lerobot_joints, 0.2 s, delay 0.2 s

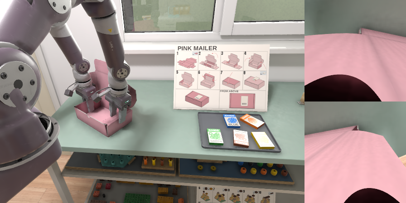R joints -12 53 17 96 48 15 -23, 450 -66 61, 3 20 -98, -20 -96 -20, 41. L joints -9 71 -1 92 -14 18 11, 491 137 22, 3 7 -100, -20 -98 -8, 15. Torso joints 733. Base. Camera -47 -510 524, 74 42 -52, 47 -88 -4
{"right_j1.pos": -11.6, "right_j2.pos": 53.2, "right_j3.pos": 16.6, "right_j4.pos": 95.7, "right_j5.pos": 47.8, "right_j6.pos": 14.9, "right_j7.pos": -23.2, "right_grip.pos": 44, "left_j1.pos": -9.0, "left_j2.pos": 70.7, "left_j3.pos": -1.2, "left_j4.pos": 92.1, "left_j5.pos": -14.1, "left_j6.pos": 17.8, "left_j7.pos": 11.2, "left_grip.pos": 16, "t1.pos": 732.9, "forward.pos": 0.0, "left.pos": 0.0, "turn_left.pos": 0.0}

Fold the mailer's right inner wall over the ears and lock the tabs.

{"right_j1.pos": -17.5, "right_j2.pos": 66.2, "right_j3.pos": 1.6, "right_j4.pos": 96.6, "right_j5.pos": 3.3, "right_j6.pos": 15.9, "right_j7.pos": 26.0, "right_grip.pos": 41, "left_j1.pos": -9.4, "left_j2.pos": 71.3, "left_j3.pos": -1.1, "left_j4.pos": 91.5, "left_j5.pos": -16.0, "left_j6.pos": 18.2, "left_j7.pos": 13.2, "left_grip.pos": 10, "t1.pos": 732.6, "forward.pos": 0.0, "left.pos": -0.1, "turn_left.pos": 0.0}
